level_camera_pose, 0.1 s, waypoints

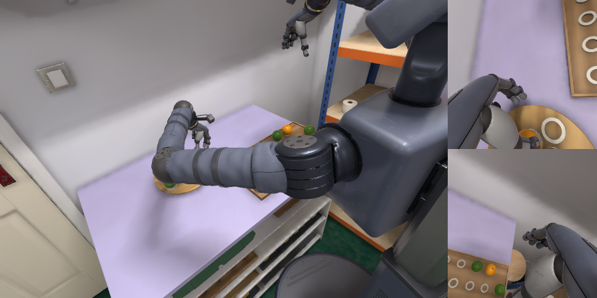R 219 253 844, 0 100 0, -38 0 92, 96, tips 15 -12 123, 21 106 124, 4 106 125, -13 107 122, -28 104 102. L -166 614 801, -11 96 -24, -35 -26 -90, 61, tips 15 -9 124, 24 -84 126, 6 -85 126, -10 -41 64, -22 -40 58. Base. Camera 706, -7 62 78, 99 11 0
R555563461500600500462500592096t500500500i500500500m500500500r500500500l500500500 L459653450489596476465474410061t500500500i500500500m500500500r500500500l500500500 B500500500

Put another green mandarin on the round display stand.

L485652448493598484466483408061i500499500r500501502l501501502 B500500499
